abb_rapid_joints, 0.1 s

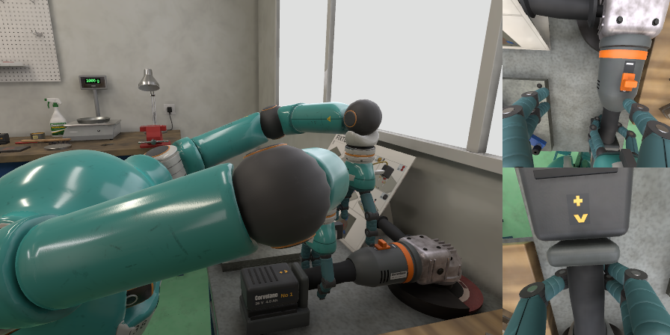R joints 139 32 -94 90 -70 76 154, 468 73 58, 1 0 -100, -33 94 0, 16, tips 0 -19 145, 12 15 146, -12 13 147. L joints 131 65 -81 91 -73 96 -15, 549 169 150, 0 0 -100, 34 -94 0, 108, tips 0 63 146, 12 -62 147, -12 -62 147. Torso joints 343. Base. Camera 413 -489 455, -13 96 -26, 99 13 -1
T_ROB_R: MoveAbsJ [138.5,31.9,-94.2,89.8,-70.0,76.0,153.7], vmax, fine, tool0;
T_ROB_R: g_MoveTo 15.9;
T_ROB_R: Set_thumb [0.0,-19.0,145.3];
T_ROB_R: Set_index [11.5,14.9,146.4];
T_ROB_R: Set_middle [-11.5,13.1,146.8];
T_ROB_L: MoveAbsJ [130.8,64.9,-80.9,90.7,-72.6,95.8,-14.6], vmax, fine, tool0;
T_ROB_L: g_MoveTo 108.3;
T_ROB_L: Set_thumb [0.0,63.4,145.8];
T_ROB_L: Set_index [11.5,-61.8,146.7];
T_ROB_L: Set_middle [-11.5,-62.4,146.9];
Set_torso [342.8];
Set_base [0.0,0.0,0.0];

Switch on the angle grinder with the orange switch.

T_ROB_R: g_MoveTo 13.8;
T_ROB_R: Set_thumb [0.0,-20.7,145.2];
T_ROB_R: Set_index [11.5,10.9,146.4];
T_ROB_R: Set_middle [-11.5,8.1,146.8];
T_ROB_L: MoveAbsJ [130.6,64.7,-80.9,89.7,-72.8,95.8,-15.4], vmax, fine, tool0;
T_ROB_L: g_MoveTo 108.0;
T_ROB_L: Set_thumb [0.0,62.3,145.6];
T_ROB_L: Set_index [11.5,-61.8,146.6];
T_ROB_L: Set_middle [-11.5,-62.7,146.5];
Set_base [-0.1,0.2,0.0];
